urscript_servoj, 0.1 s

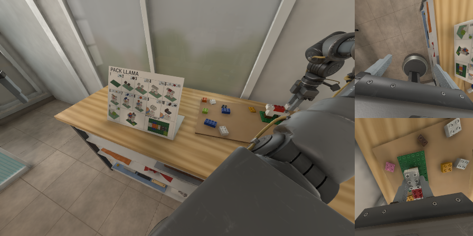R joints 21 121 -62 70 -64 39 25, 124 -828 111, 0 0 -100, -54 84 0, 31. L joints 135 -4 -146 51 -82 69 126, 608 169 302, 0 0 -100, 0 -100 0, 110. Torso joints 608. Base. Head -39 43. Camera 114 -53 489, 57 -46 -68, -63 -78 0
servoj([0.3696, 2.1119, -1.0773, 1.2245, -1.1153, 0.6846, 0.4320]) # right
rq_move(184) # right
servoj([2.3520, -0.0771, -2.5522, 0.8951, -1.4329, 1.2101, 2.2018]) # left
rq_move(0) # left
set_torso([0.608])
set_base([0.000, 0.000, 0.0000])
set_head([-0.6828, 0.7502])

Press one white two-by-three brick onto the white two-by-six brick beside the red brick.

servoj([0.3855, 2.1003, -1.0892, 1.2269, -1.1099, 0.6710, 0.4449]) # right
rq_move(254) # right
servoj([2.3519, -0.0768, -2.5514, 0.8954, -1.4332, 1.2089, 2.2020]) # left
set_head([-0.6798, 0.7498])
